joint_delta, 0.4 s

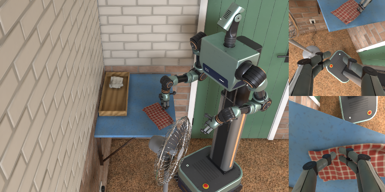R joints -21 8 125 3 -104 -76, 303 -281 858, 2 -8 -100, 17 98 -8, 6, tips 0 -10 145, 12 12 146, -12 12 146. L joints -38 -5 144 29 -96 41, 249 104 941, 17 -54 -83, -80 -56 20, 30, tips 0 24 146, 12 -23 147, -12 -23 147. Torso joints 800. Base. Camera 1284 1107 2322, -40 -67 -63, -86 51 -1

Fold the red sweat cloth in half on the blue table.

R497491503474502463496t500500500i500500500m500500500 L500501500501500500500t500500500i500500500m500500500
